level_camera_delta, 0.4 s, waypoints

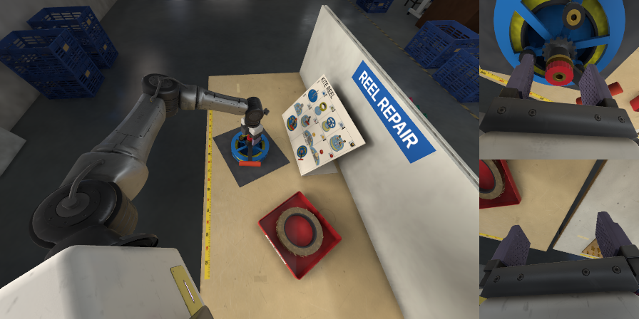R 398 379 -190, 0 100 0, 61 0 -79, 94. L 54 625 484, 0 100 0, 59 0 -81, 65. Head 52 60. Camera 740, 0 87 49, 100 0 0

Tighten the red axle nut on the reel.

L488454495500501500500 E499500
